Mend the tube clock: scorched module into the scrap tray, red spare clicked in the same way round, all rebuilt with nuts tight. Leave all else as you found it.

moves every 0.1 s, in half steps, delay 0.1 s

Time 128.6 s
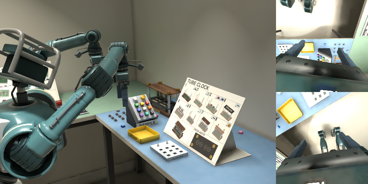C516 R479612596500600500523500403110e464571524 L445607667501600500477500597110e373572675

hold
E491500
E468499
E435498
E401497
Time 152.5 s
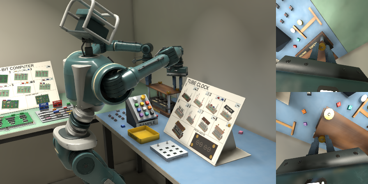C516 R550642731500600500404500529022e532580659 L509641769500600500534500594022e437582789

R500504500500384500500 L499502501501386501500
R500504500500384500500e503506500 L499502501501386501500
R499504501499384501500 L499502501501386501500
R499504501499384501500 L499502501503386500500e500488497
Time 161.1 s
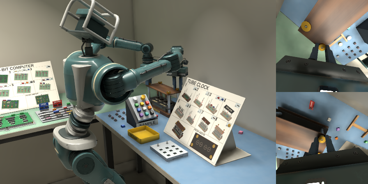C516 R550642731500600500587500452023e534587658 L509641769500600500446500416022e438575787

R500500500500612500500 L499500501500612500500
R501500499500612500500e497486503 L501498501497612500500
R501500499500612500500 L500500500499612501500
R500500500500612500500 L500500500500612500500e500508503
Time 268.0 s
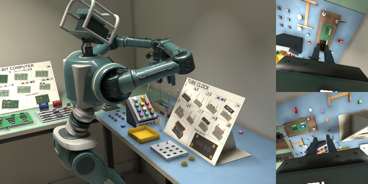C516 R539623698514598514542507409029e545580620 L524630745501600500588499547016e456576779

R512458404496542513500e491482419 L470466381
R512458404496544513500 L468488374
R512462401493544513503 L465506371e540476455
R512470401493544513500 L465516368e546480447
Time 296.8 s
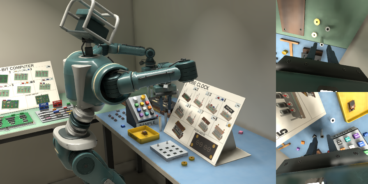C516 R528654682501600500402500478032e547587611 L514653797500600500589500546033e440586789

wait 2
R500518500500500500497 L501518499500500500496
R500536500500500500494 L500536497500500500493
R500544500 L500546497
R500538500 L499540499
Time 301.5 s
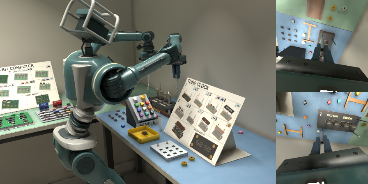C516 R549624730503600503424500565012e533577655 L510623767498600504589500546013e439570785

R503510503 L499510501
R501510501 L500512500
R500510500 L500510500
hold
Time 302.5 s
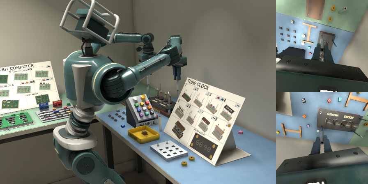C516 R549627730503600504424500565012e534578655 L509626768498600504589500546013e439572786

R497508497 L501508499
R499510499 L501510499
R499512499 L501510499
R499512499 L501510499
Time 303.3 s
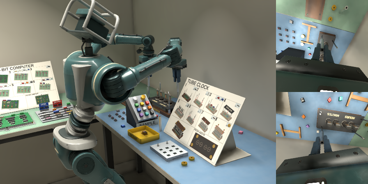C516 R549630730504600504424500565012e534579654 L510629768497600505589500546013e439573786

R503516503496500504500 L497514503496500496500
R503526503494500506500 L497526506493500496500
R503534503496500504500 L499536504494500497500
R501544501 L499544501
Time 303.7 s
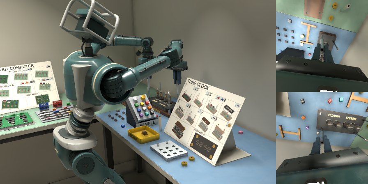C516 R550634731500600501424500565012e534581657 L509633768500600501589500546013e437575787

R500552500 L500552500e503514503
R500554500 L500554500
R500552500 L500552500
R500542500 L499544499
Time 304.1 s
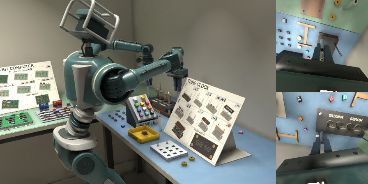C516 R550645731500600500424500565012e534587657 L509644768500600501589500546013e438578788

R500532500 L500532500
R500516500 L500516500
hold
R500504500
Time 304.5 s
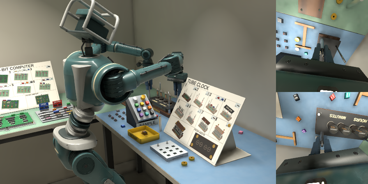C516 R550650731501600501424500565012e535590657 L509649768500600501589499547013e438581789

hold
R500504500499500501520 L499504501499500501519
hold
hold
hold
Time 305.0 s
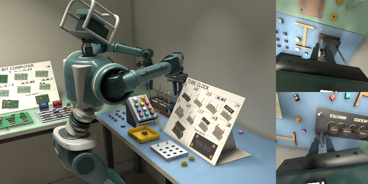C516 R550650731500600500424500565027e535590658 L509650768500600500589500546024e438582789

R500494500 L501496499
R500476500 L501482499
R500450500 L500464500
R500424500500502500500 L500446500e493476496
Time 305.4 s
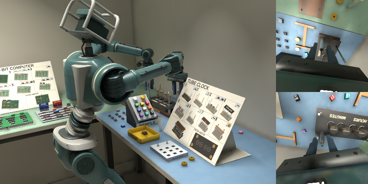C516 R550647731500600500424500565032e534588657 L509647768500600500589500546032e438580789

R496410493500504500500 L500438503e492472494
R483422466500516500500e510446462 L500442511e490476496
R472446435500532500500 L500452525
R464476415500542500500 L500470542
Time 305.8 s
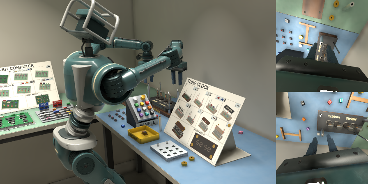C516 R548632728500600500428500569032e535580654 L509636769500600500589500546032e437576788

R458498406499546501500 L498492558
R455512404499548501500 L498518566
R454516405499548501500 L498534569
R454516405499548501500 L498542566501498499500
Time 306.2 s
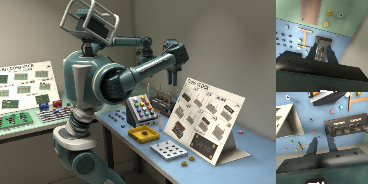C516 R540629709501600501453500588032e541573634 L509634781500600500589500546032e435577789

R455516404499548501500 L498544566e497518506
R455516404499548501500 L498544566e504518504
R455518404499546501500 L498542564e506518503
R457530408499544501500 L498540561500500500500
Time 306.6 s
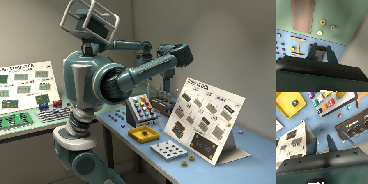C516 R530632689501600501486500599032e543571616 L509643795500600500588500547032e434582790

R461546415499542501500e495506432 L498538555
R468566433499534501500 L500532548
R476578453499524501500 L500524537
R486572474499512501500 L500514523
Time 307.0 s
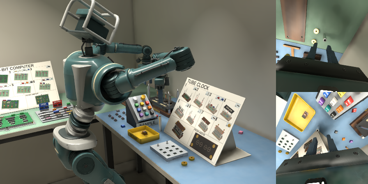C516 R521644671501600500518500598032e542575600 L508652808500600500588500547032e437587790

R496556490 L501506510
R499532499500500500500
hold
hold
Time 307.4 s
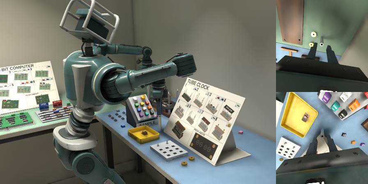C516 R520654669500600500521500598032e544578601 L509653810500600500588500547032e437587790

hold
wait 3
R500518500500500500497 L499518499500500500497
R500536500500500500494 L499538499
R501544501 L500546500
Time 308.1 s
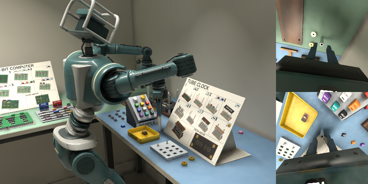C516 R520655669500600500521500598029e544579601 L509654810500600500588500547032e437588790

R500540503 L500540500500500500497
R499524501 L500524500
hold
hold
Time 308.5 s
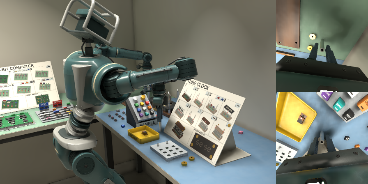C516 R520663669500600500521500598026e545583603 L509662810500600500588500547026e438591791

R500500500500500500481 L499498499500500500482
hold
L500500500
hold
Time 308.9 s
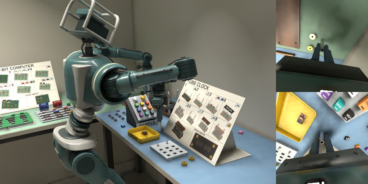C516 R520663669500600500521500598015e545583603 L508662810500600500588500547013e438591791

hold
hold
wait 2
R500480500e496484496 L500482500
R501456501e492472491 L503462497
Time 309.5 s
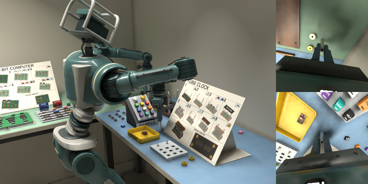C516 R520663669500600500521500598013e545583603 L509662810500600500588500547013e438591791

R503432509500504500500e490464493 L511444480e501470496
R506420523500508500500e490460504 L520436461501500501500
R512422550500514500500e491458534 L529430446
R518430575499520499500 L531428438501498501500
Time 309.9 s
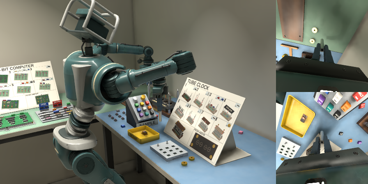C516 R521648672500600500525500597013e543576603 L511650804500600501588500547013e438586790

R521438589499526499500 L534426435501498501500
R519442593499528499500 L534428435501500501500
R521444595500526497500 L534428435501500501500
R522446593500526497500 L534428435501500501500e536458471
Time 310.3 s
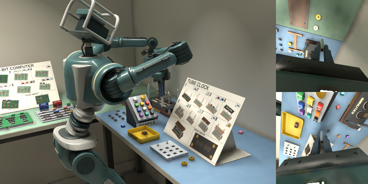C516 R525635691501600498543501590013e542569618 L518634790499600502588500548013e443579786

R521446592500526497500 L534426435501500501500
R521446592500526497500 L536430437
R522448593500526497500 L534448435503500500500
R522458588500526497500 L531474438
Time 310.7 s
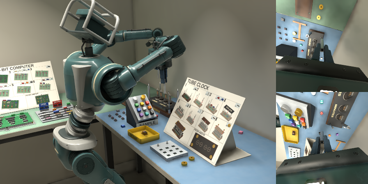C516 R530623711502600497559501581013e537565636 L525619776498600504588500548013e451571780

R515490561500518497500 L521508459
R508522534500510497500 L510532485e511506497
R506526514 L503530497
hold
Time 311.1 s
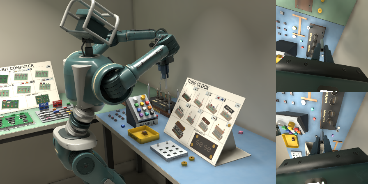C516 R532622722503600496568501573013e531565649 L529621769498600504588500548013e456570776

hold
hold
hold
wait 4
R509504492 L494504511
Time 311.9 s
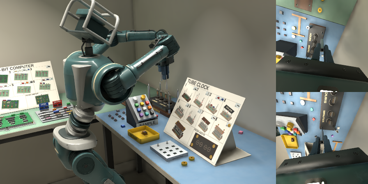C516 R533623723503600497568500573013e532566650 L529622769498600504588500548013e456570777

R516508485 L487506521
R514510486 L489508520
R507508490 L493508510
R504508496 L497510506
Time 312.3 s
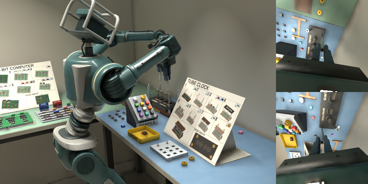C516 R535624720503600497568500573013e533566647 L528623772498600504588499548013e454571778

R501510499 L499510501
R500512500 L500510500
R500510500 L500508500
L500506500
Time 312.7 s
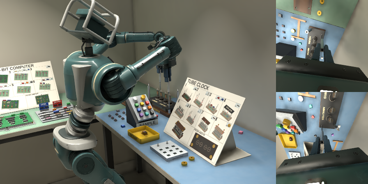C516 R535626720503600497568500573013e534567647 L527625773498600504588499548013e454572779

R500502500
hold
hold
R499502501 L501502499
R497504503 L500504497
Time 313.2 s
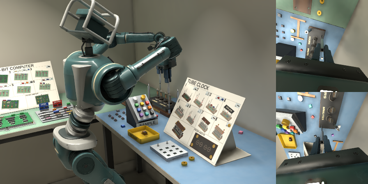C516 R536627720503600497568500573013e534568647 L527626773498600504588499548013e454573779

R497508503 L500508497
R499510501 L500510500
R500510500 L500512500
R500510500 L500510500
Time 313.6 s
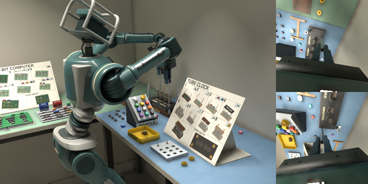C516 R535629720504600496568500573013e534568647 L527628773498600505588499548013e454573779

L500506500
hold
hold
hold
R501508499503500503500 L499506501497500500500
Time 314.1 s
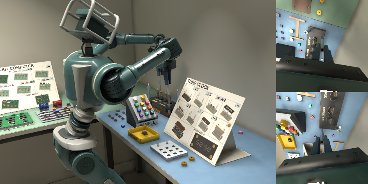C516 R535630720504600496568500573013e534569647 L527629773498600505588499548013e454574779

R503516497504500504500 L499514504496500499500
R506526497506500506500 L497526506494500497500
R504534499504500504500 L497536503494500497500
R501544499 L499546501e496516507
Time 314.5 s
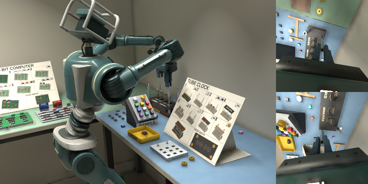C516 R536635719500600500568500573013e537572645 L527634773500600500588500548013e452577782

R500552500 L499552501e503514503
R500554500 L500554500
R500552500 L500554500
R500544500 L500544500
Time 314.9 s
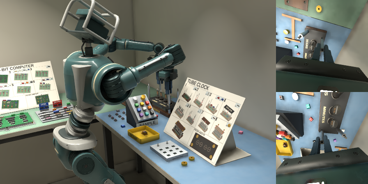C516 R536645719500600500568500573013e538575646 L527644773500600500588500548013e453580782

R500532500 L499532501
R500516500 L499516501
hold
hold
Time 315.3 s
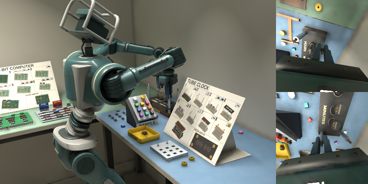C516 R536650719500600500568500573013e538579646 L527649773500600500588500548013e454583783

R500504500500500500519 L500502500500500500519
hold
hold
hold
hold
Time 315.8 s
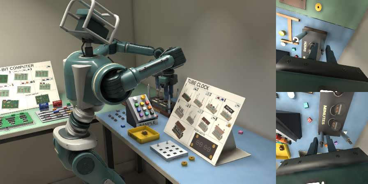C516 R536651719500600500568500573032e538579646 L527650773500600500588500548031e453583783

R500498500
R500484500 L500488500
R500460500 L500470500
R501432499 L499450501
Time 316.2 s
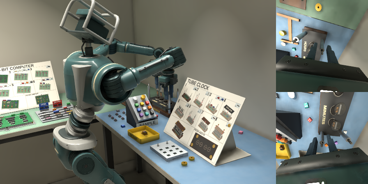C516 R536649719500600500568500573032e538578646 L527649773500600500588500548032e453583783

R499408496500498500500 L497436503e493470496
R489414472500486500503 L491434506499500501505e487466496
R475442429500464500500 L480440511
R467480395500444500503 L466460522500500500512
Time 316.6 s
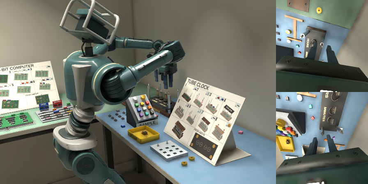C516 R535633717500600500565499576034e537570642 L526636774500600500588500548034e452577782

R467508378499434501500 L449484534
R472526373499432501500e520510384 L436510541500500500509
R484534370499430501500e515522378 L433528543
R494534368499428501500e506530373 L435536542500500500509
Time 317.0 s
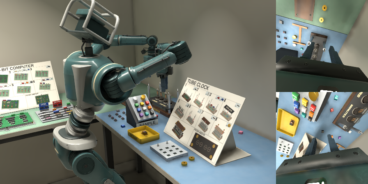C516 R528632693500600501526499597037e542569620 L516632781500600500588500548054e441576786

R504534370500426500500e495540370 L436538541
R509534370500426500500e482548363 L436538541500500503509
R512536367499426501500e467552361 L435538542
R513534369497426500500 L435536542500502500508
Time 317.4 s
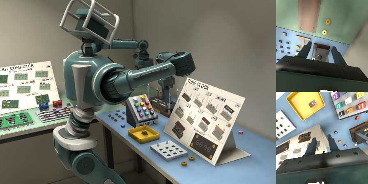C516 R528639665500600501473499596037e541577591 L502640790500600500588500548072e427581791

R512532370499426499500 L435538542
R512534367500428500500 L435538542500500500509
R515534367499428501500 L436536541
R519534369497426500500 L436536541501500501509
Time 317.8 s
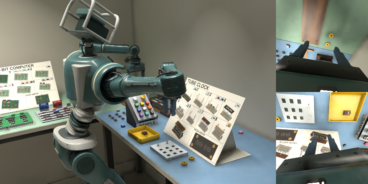C516 R531646638500600501428499569037e526590562 L488648799500600500588500547088e414587793

R525532371499426499500 L435538542
R535532373499428499500e383558441 L436538541500500500507
R549532376499430499500e401548460 L442534538
R554534384499434501500e429532477 L449530534500500500506
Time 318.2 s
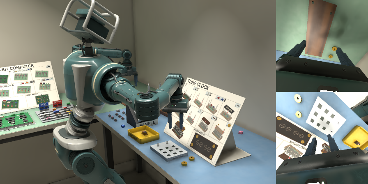C516 R536653611500600501403500523037e500603544 L475656808500600500588500547104e402592793

R556538394497440500500e455514488 L453526529
R547542420499454499500e475504494 L467520521
R529548452499474499500e490500499 L484510510
R513542479499490499500e497500500
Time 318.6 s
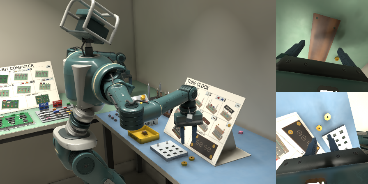C516 R546660589500600501402500480037e489608541 L465662814500600500588500547110e395596791

R504522493
hold
hold
hold
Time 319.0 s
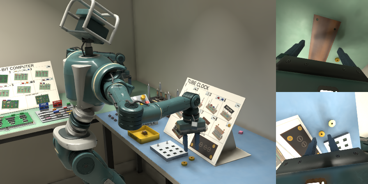C516 R548666587500600500403500476037e488608541 L465662814500600500588500547110e394596791

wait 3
L506520492
L511542483500502500500
L511554483
L507552487
